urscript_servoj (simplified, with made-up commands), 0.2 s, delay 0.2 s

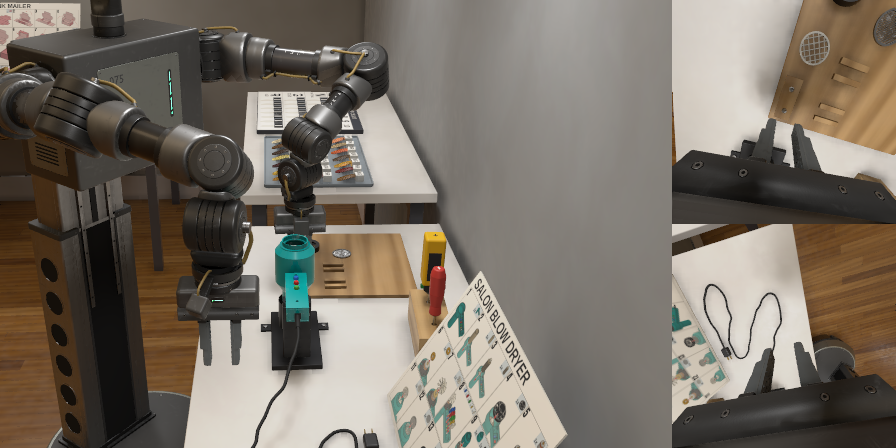R joints 106 21 -131 49 -73 34 -11, 669 -366 251, 0 0 -100, -78 -62 0, 29. L joints 92 24 -120 122 -64 -13 137, 398 184 91, 0 0 -100, 73 68 0, 23. Torso joints 780. Base. Camera 1314 -1043 900, -50 75 -43, 82 56 2
right: servoj([1.8481, 0.3685, -2.2789, 0.8525, -1.2700, 0.5905, -0.1898])
right: rq_move(188)
left: servoj([1.6042, 0.4230, -2.0920, 2.1364, -1.1160, -0.2340, 2.3981])
left: rq_move(201)
set_torso([0.780])
set_base([0.000, 0.000, 0.0000])

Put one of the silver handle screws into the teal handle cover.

right: servoj([1.8477, 0.3670, -2.2804, 0.8501, -1.2708, 0.5926, -0.1910])
left: servoj([1.5643, 0.4198, -2.1074, 2.1021, -1.0958, -0.2678, 2.3659])
set_base([0.000, 0.000, -0.0003])
